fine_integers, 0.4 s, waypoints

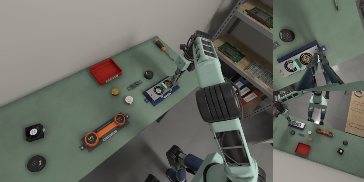R 485 -271 55, 1 0 -100, -31 -95 0, 8. Base. Camera 366 335 722, 27 -47 -84, -71 -68 15
48498,-27140,5542,31028,-4879,96,768,0,0,0

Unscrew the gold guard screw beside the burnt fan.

48634,-27523,5549,29911,9487,157,0,7,-1,0
